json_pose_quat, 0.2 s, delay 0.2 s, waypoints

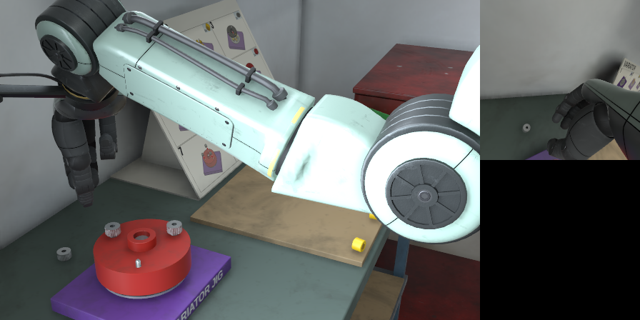R 732 -22 930, 1 0 -100, 71 -70 1, 28, tips 19 33 149, 31 79 150, 8 80 150, -13 48 79. Camera 238 451 1278, 44 -79 -43, -88 -48 0
{"arm": {"position": [0.732, -0.022, 0.930], "rotation": [0.002, 0.923, 0.386, 0.007], "gripper": 0.028, "thumb": [0.019, 0.033, 0.149], "index": [0.031, 0.079, 0.150], "middle": [0.008, 0.080, 0.150], "ring": [-0.013, 0.048, 0.079]}}

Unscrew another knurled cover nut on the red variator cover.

{"arm": {"position": [0.680, -0.035, 0.930], "rotation": [0.001, 0.967, 0.253, 0.002], "thumb": [0.020, 0.033, 0.149], "index": [0.031, 0.080, 0.150]}}
